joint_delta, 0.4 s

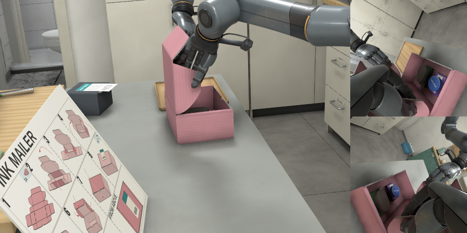R joints 61 74 -76 114 116 -38 -88, 525 -131 949, 39 17 -91, -38 93 1, 1, tips 17 36 123, 24 53 124, 6 53 125, -13 53 120. L joints 22 58 -38 125 69 -54 -53, 498 103 949, 41 -5 -91, 13 99 1, 1, tips 17 -37 123, 24 -54 124, 6 -54 125, -13 -54 121. Torso joints 728. Base. Camera 556 1354 1321, 0 -94 -35, -100 3 -7

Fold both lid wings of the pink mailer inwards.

R500501500501500501500519t500488500i501513500m500514500r499511500 L499500500501499501502519t500513500i501487500m500488500r499487500 B500500500
